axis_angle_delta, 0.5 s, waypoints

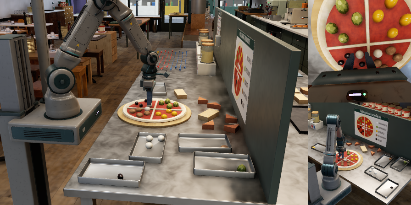R 412 247 51, 0 0 -100, -2 -100 0, 33. Base. Camera 607 -1195 564, -11 94 -34, 99 12 0

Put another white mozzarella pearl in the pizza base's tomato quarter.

position: 1.0 -8.7 4.8; gripper: 4.0
base: 0.0 0.0 0.0
